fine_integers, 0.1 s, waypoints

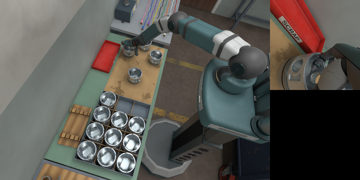R 563 -436 77, -13 -37 -92, 98 -20 -6, 73, tips 15 2 124, 21 67 125, 4 112 124. Base. Camera 391 491 1069, 3 -51 -86, -96 -27 12
56293,-43633,7664,22285,18440,-5000,7253,1520,191,12433,2091,6689,12542,392,11199,12371,0,0,0

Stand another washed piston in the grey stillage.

56260,-43604,7677,22286,18422,-4990,4668,1636,3359,12165,1993,4953,11908,431,9584,12618,-13,0,8
